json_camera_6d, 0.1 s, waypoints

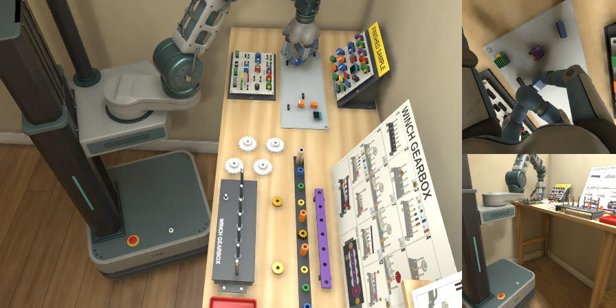R 227 -320 1343, 1 59 81, 28 77 -57, 84, tips 0 -126 136, 16 0 156, 0 -23 110, -16 0 156. Base. Camera 1725, -1 -59 -81
{"arm": {"position": [0.227, -0.320, 1.343], "rotation": [0.960, -0.229, 0.159, 0.278, 0.772, -0.571], "gripper": 0.084, "thumb": [0.000, -0.126, 0.136], "index": [0.016, 0.000, 0.156], "middle": [0.000, -0.023, 0.110], "ring": [-0.016, 0.000, 0.156]}, "base": [0.000, 0.000, 0.000]}

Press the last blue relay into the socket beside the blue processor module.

{"arm": {"position": [0.217, -0.338, 1.319], "rotation": [0.960, -0.232, 0.159, 0.281, 0.775, -0.567], "gripper": 0.085, "thumb": [0.000, -0.126, 0.136], "index": [0.002, 0.000, 0.148], "middle": [0.000, -0.023, 0.109], "ring": [-0.002, 0.000, 0.148]}, "base": [0.001, 0.000, 0.000]}
